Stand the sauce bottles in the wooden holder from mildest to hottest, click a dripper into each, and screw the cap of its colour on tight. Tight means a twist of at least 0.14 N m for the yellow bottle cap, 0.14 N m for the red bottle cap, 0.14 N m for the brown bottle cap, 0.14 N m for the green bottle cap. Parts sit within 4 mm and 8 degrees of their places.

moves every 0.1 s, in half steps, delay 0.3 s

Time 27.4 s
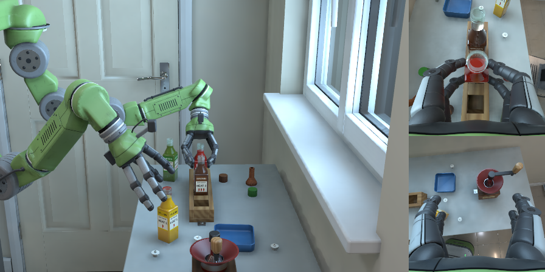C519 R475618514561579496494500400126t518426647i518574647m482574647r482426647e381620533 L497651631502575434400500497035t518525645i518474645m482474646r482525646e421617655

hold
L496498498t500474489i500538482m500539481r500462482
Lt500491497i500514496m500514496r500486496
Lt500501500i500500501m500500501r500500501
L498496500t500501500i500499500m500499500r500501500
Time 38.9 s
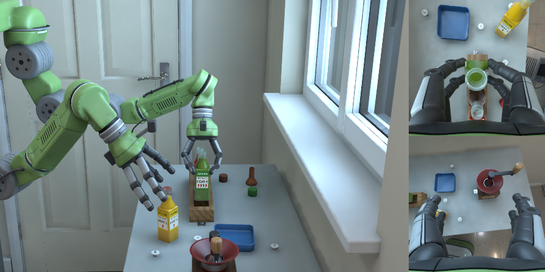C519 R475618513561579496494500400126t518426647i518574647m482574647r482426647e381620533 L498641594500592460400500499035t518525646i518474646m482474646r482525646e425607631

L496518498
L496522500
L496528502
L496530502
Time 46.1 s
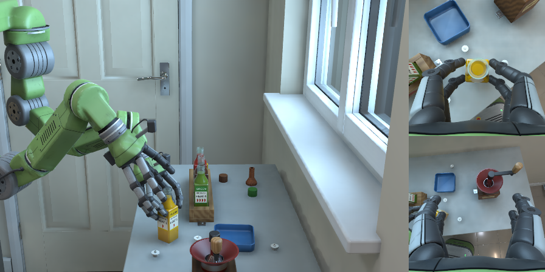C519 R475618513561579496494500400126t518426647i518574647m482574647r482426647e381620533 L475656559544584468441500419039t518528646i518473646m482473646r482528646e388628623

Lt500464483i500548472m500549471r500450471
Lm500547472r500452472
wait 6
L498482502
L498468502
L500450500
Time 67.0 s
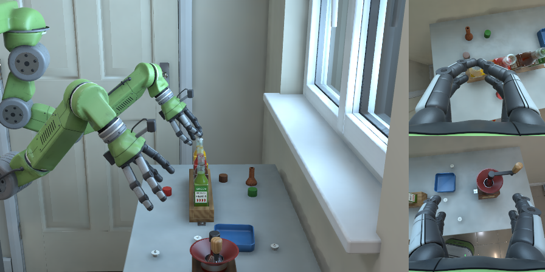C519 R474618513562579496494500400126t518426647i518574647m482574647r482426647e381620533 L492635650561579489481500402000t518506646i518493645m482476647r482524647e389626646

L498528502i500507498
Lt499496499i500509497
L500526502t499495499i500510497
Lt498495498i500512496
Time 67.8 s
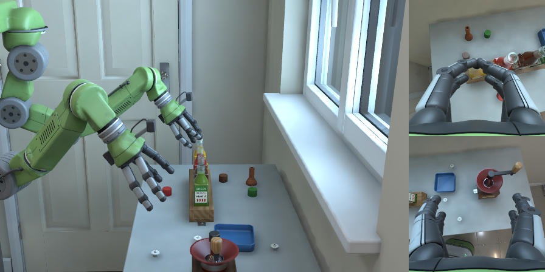C519 R474618513562579496494500400126t518426647i518574647m482574647r482426647e381620533 L492637650563577489481501402000t519505645i518494645m482476647r482524647e387627646

R527558555499496488500t500510500i500489500m500489500r500511500 L516436512500496504500t500498499i500501499
R530568565500496486500t500508500i500489500m500489500r500511500 L527412525500490502500
R531574571500496486500t500506500i500489500m500489500r500511500 L538424534500486500500
R533576571500496486500t500505500i500489500m500489500r500511500 L544448535500486500500
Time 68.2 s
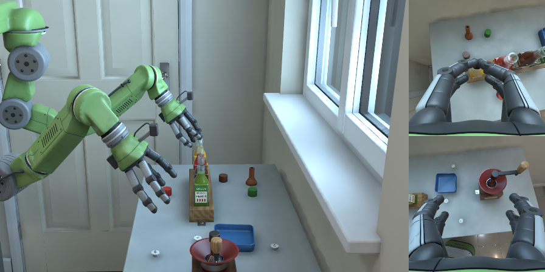C519 R477622517563577497495500400116t518434647i518566647m482566647r482434647e380622535 L492635650561579489481500402000t518506646i518495645m482476647r482524647e390627646

R535580570500496484500t500506500i500489500m500489500r500511500 L538468530500488500500
R535578570500494484500t500507500i500489500m500489500r500511500 L525482521500492500500
R533578571500494484500t500508500i500489500m500489500r500511500 L511492511
R532576569500496484500t500508500i500489500m500489500r500511500 L502494502502498498500
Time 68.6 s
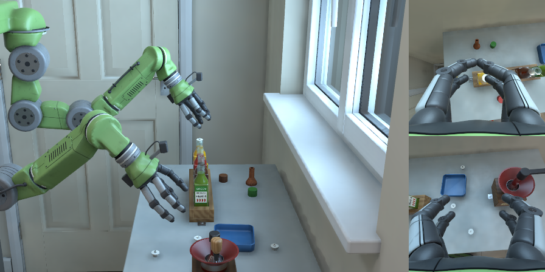C519 R484637531570571499497500400092t518444647i518552647m482552647r482448647e374632541 L500620656561579494490500401000t518506645i518493645m482476647r482524647e401616649

R529568561498496486500t500509500i500488500m500488500r500512500
R524558553499496488500t500509500i500488500m500488500r500512500 L496498498
R519544540501498490500t500509500i500494500m500494500r500506500
R511528525501498492500t500511500i500494500m500494500r500506500
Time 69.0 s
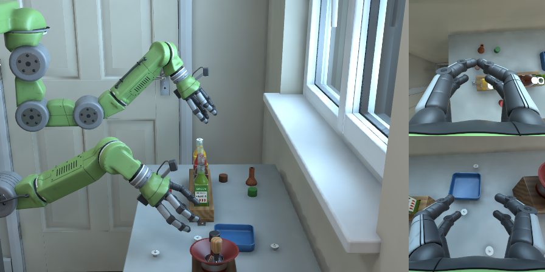C519 R492654546577564501501500400071t518453647i518539647m482539647r482461647e370639546 L504618659561579496493500400000t518506645i518493645m482476647r482524647e405614650

R505512511t500512500
Rt500504499i500491498m500491498r500509498
Rt500515496i500476492m500476492r500524492
Rt500503499i500497499m500497499r500503499
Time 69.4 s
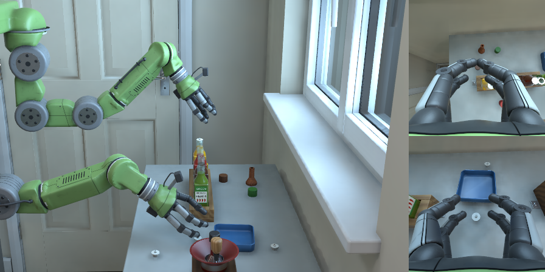C519 R496664555581559502503500400049t518464647i518529647m482529647r482471647e370641548 L504618659561579496494500400000t518506645i518493645m482476647r482524647e404614650

Rt500501501i500507502m500507502r500493502
Rt500496502
L498498498
L498498496
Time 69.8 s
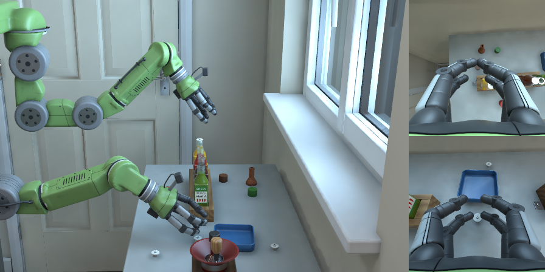C519 R497664556581558502503500400019t518478645i518513643m482513643r482487643e370642549 L504618659561579496494500400000t518506645i518493645m482476647r482524647e404614650

hold
hold
hold
R498516498
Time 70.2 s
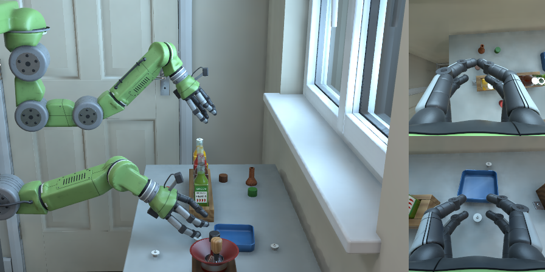C519 R497664556581558502503500400036t518474647i518526647m482526647r482474647e370642549 L504618659561579496494500400000t518506645i518493645m482476647r482524647e404614650

R498534498
R498536498
R498526498
R498512498
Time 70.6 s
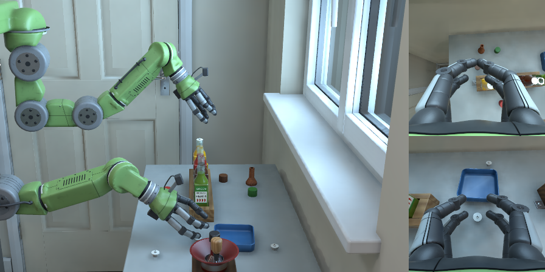C519 R497667556581558502503500400036t518474647i518526647m482526647r482474647e370642549 L504618659561579496494500400000t518506645i518493645m482476647r482524647e404614649

hold
hold
hold
Rt500503500i500497500m500497500r500503500
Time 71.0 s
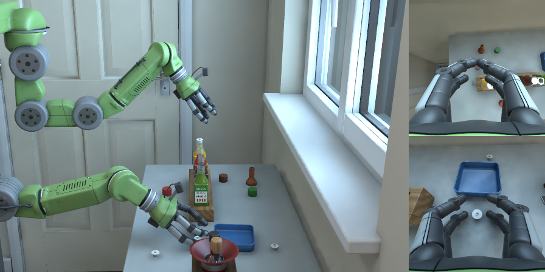C519 R497671555581558502503500400036t518474647i518526647m482526647r482474647e369643548 L504618659561579496494500400000t518506645i518493645m482476647r482524647e404614649

Rt500509500i500491500m500491500r500509500
Rt500504500i500497500m500497500r500504500
Rt500505499i500492498m500492498r500509498
Rt500508497i500487496m500487496r500514496
Rt500510497i500485495m500485495r500516495
hold
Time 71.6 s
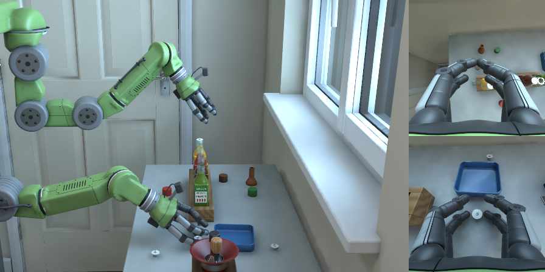C519 R497671555581558502503500400025t518480647i518521647m482521647r482478647e369643548 L504618659561579496494500400000t518506645i518493645m482476647r482524647e404614649

hold
hold
hold
hold
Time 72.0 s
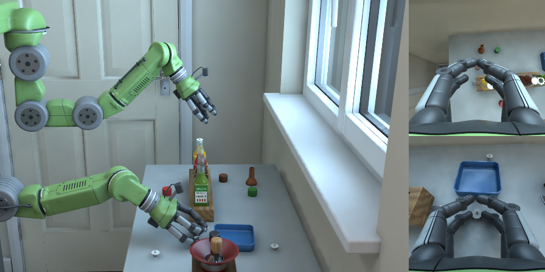C519 R497671555581558502503500400001t518489644i518506642m482516645r482484646e369643548 L504618659561579496494500400000t518506645i518493645m482476647r482524647e404614649

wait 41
R498486500
R498470500
R498452500
R498448498
R500462498
hold
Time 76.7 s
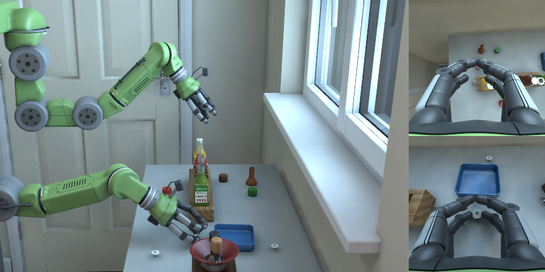C519 R497668555581558502503500400000t518490644i518505642m482516645r482484646e369642548 L504618659561579496494500400000t518506645i518493645m482476647r482524647e404614649

hold
hold
R496478519500498500500
R497454539500494500500
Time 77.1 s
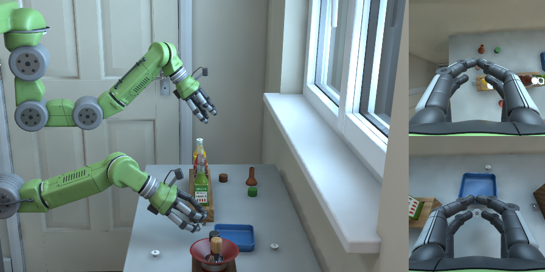C519 R497661555581558502503500400000t518490644i518505642m482516645r482484646e370641549 L504618659561579496494500400000t518506645i518493645m482476647r482524647e404614649

R497434559500490500500
R496424571500488502500
R495418577500488502500
R497418577500488500500
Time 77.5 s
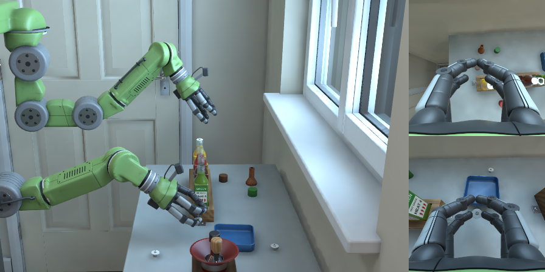C519 R497657559581558504505500400000t518490644i518505642m482516645r482484646e371640550 L504618659561579496494500400000t518506645i518493645m482476647r482524647e404614649

R497418577502486500500
R495420575502486500500
R496426569500488500500
R497444559500490500500
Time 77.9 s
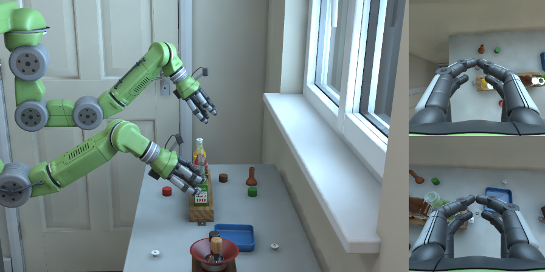C519 R496641575581558510513499401000t518490644i518505642m482516645r482484646e376634554 L504618659561579496494500400000t518506645i518493645m482476647r482524647e404614649

R496480537
R496508515
R496516502500498500500
R498506498
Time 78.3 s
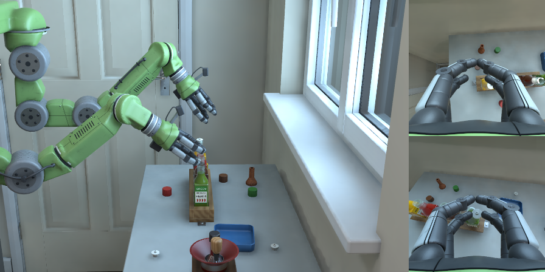C519 R496626590579558517522500402000t518490644i518505642m482516645r482484646e382628560 L504618659561579496494500400000t518506645i518493645m482476647r482524647e404614649

hold
hold
hold
hold
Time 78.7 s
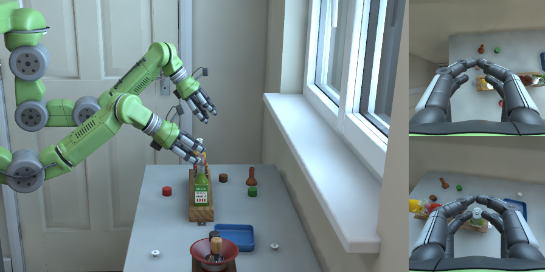C519 R496628592579558518523500403000t518490644i518505642m482516645r482484646e381628560 L504618659561579496494500400000t518506645i518493645m482476647r482524647e404614649

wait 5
R500500500
R504500500
R508502499
R510504499
R508504501
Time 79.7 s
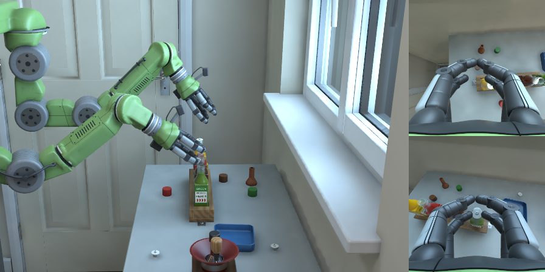C519 R496628592579558519523500403000t518490644i518505642m482516645r482484646e382628560 L504618659561579496494500400000t518506645i518493645m482476647r482524647e404614649

R504504502
R500508500
R498510498
R498512498
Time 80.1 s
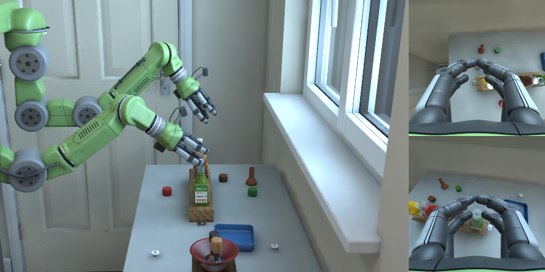C519 R498629593579559518523500403000t518490644i518505642m482516645r482484646e383628560 L504618659561579496494500400000t518506645i518493645m482476647r482524647e404614649

R498510498
R498506498
hold
Re504514500
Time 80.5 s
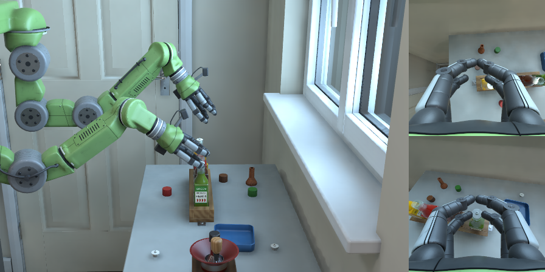C519 R499631593579558519523500403000t518490644i518505642m482516645r482484646e383628560 L504618659561579496494500400000t518506645i518493645m482476647r482524647e404614649

hold
R498500498
hold
Rt500503501i500497500m500502499r500498499
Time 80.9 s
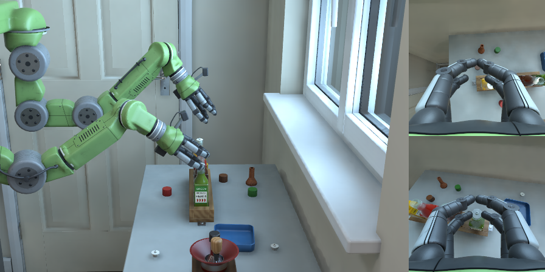C519 R499632593579558519523500403000t518490644i518505642m482516645r482484646e383629560 L504618659561579496494500400000t518506645i518493645m482476647r482524647e404614649

hold
Rt500503501m500502499r500498499
Rt500504500i500498500m500503499r500497499
Rt500504500i500498501m500504501r500497500
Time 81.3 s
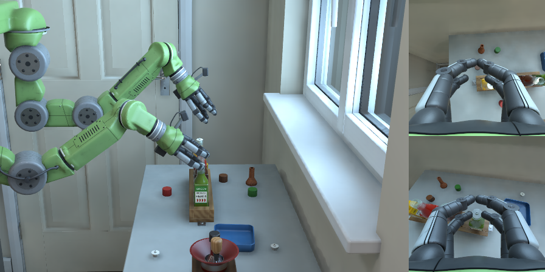C519 R498632593579558519523500403000t518490644i518505642m482516645r482483646e383630560 L504618659561579496494500400000t518506645i518493645m482476647r482524647e404614649

Rm500505501r500496500
Ri500499500m500504501r500496501
Ri500499500m500503501
Rr500499501
